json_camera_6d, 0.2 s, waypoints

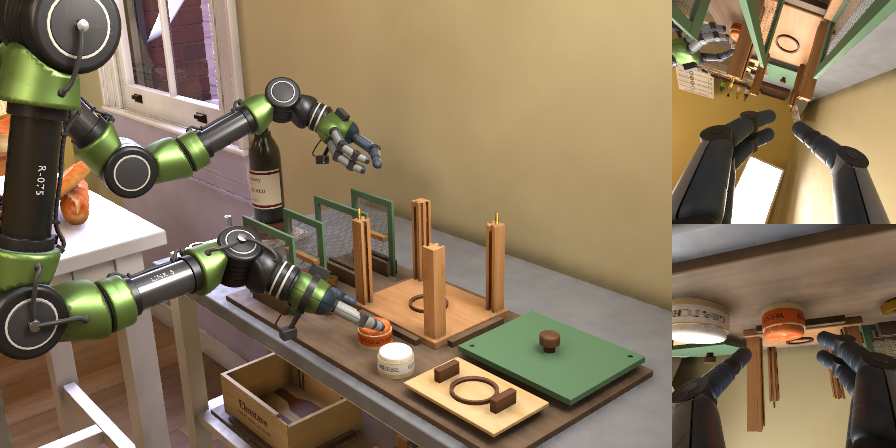R 40 152 1378, 71 37 60, -54 -26 80, 72, tips 0 -45 145, 12 44 147, -12 44 147. L 63 -120 1607, 53 61 -58, 77 -6 64, 18, tips 0 18 146, 12 -17 147, -12 -17 147. Base. Camera 688, -6 -94 -34
{"right": {"position": [0.040, 0.152, 1.378], "rotation": [-0.450, 0.893, -0.011, -0.539, -0.261, 0.801], "gripper": 0.072, "thumb": [0.000, -0.045, 0.145], "index": [0.012, 0.044, 0.147], "middle": [-0.012, 0.044, 0.147]}, "left": {"position": [0.063, -0.120, 1.607], "rotation": [-0.355, 0.786, 0.506, 0.768, -0.064, 0.638], "gripper": 0.018, "thumb": [0.000, 0.018, 0.146], "index": [0.012, -0.017, 0.147], "middle": [-0.012, -0.017, 0.147]}, "base": [0.000, 0.000, 0.000]}

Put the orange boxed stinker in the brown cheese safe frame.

{"right": {"position": [0.040, 0.152, 1.378], "rotation": [-0.451, 0.893, -0.011, -0.539, -0.262, 0.801], "gripper": 0.071, "thumb": [0.000, -0.045, 0.145], "index": [0.012, 0.044, 0.147], "middle": [-0.012, 0.044, 0.147]}, "left": {"position": [0.059, -0.104, 1.653], "rotation": [-0.315, 0.620, 0.719, 0.792, -0.246, 0.559], "gripper": 0.018, "thumb": [0.000, 0.018, 0.146], "index": [0.012, -0.017, 0.147], "middle": [-0.012, -0.017, 0.147]}, "base": [0.000, 0.000, 0.000]}
